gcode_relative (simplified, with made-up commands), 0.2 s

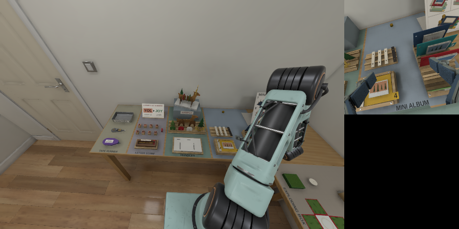R 462 -346 126, 71 0 -70, 1 -100 0, 138. Base. Camera 1 139 780, 71 3 -71, 5 -100 0

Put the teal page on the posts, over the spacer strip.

G91 G1 X7.2 Y-44.5 Z5.2 A-0.2 B-1.8 C-0.3 S138.0
